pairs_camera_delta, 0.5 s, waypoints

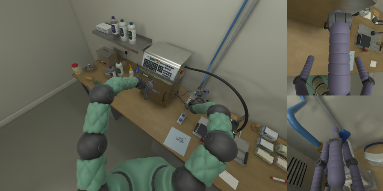R 558 -39 1029, 62 -61 50, 79 50 -36, 31. L 99 -47 977, 62 19 76, 74 -46 -49, 102. Camera 1121, 0 -62 -79

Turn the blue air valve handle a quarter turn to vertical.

R: position x=-13 y=-28 z=-6 rotation rx=-15.7 ry=+16.4 rz=-13.5 grip=-31 | L: position x=+0 y=+0 z=+1
